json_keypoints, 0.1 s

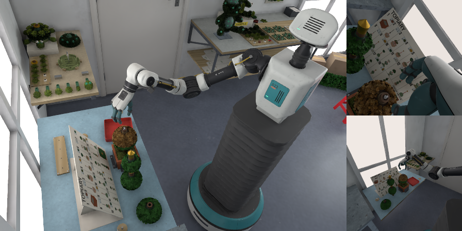R 589 -440 342, 0 0 -100, 98 17 0, 49, tips 15 15 124, 24 79 125, 6 79 125, -10 40 66, -22 39 60. Base. Camera 1036 241 1197, -53 -46 -71, -73 68 11
{"arm": {"points": [589.8, -440.4, 462.3, 555.3, -446.3, 342.4, 623.2, -434.4, 342.1], "thumb": [14.8, 14.8, 124.2], "index": [23.7, 78.7, 125.4], "middle": [6.2, 78.8, 124.9], "ring": [-9.9, 39.9, 65.8], "little": [-21.5, 39.4, 59.5]}, "base": [0.0, 0.0, 0.000]}

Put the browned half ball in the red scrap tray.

{"arm": {"points": [590.0, -440.5, 441.2, 555.5, -446.4, 321.3, 623.4, -434.5, 321.1], "middle": [6.1, 79.2, 124.8], "ring": [-10.0, 39.9, 65.5], "little": [-20.8, 39.4, 59.7]}, "base": [0.0, -0.1, 0.000]}
